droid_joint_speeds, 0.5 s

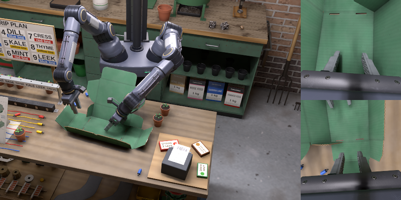R joints 8 42 -16 81 5 54 -91, 528 -326 937, 2 21 -98, 93 -36 -6, 30. L joints -7 85 32 54 -25 47 -85, 558 -164 842, -8 -54 -84, -91 37 -15, 52. Torso joints 574. Base. Camera 1892 -65 2160, -76 7 -65, 6 100 4

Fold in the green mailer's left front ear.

[0.39, 0.49, 0.11, -0.91, 0.10, 0.40, -0.24, 0.73, 0.00, 0.00, 0.00, 0.00, 0.00, 0.00, 0.00, 0.53, 0.000, 0.000, 0.000, 0.000]
